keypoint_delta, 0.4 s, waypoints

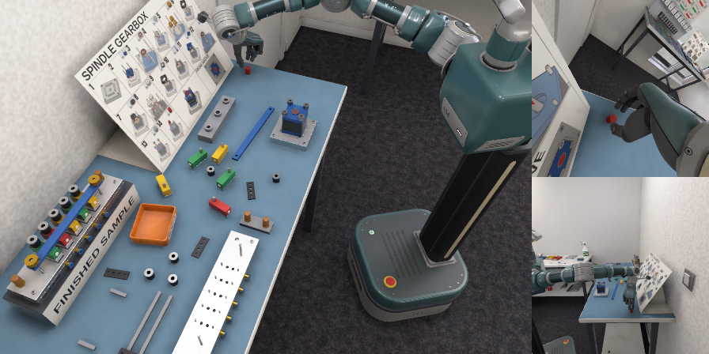R -63 864 1152, 1 100 -1, 57 0 82, 28, tips 15 25 124, 24 68 125, 7 69 125, -10 40 66, -21 39 60. Base. Camera 915, 0 79 61, 100 0 0

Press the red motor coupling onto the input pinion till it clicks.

R504527499497499495504499502t500500500l500499499 B500500500
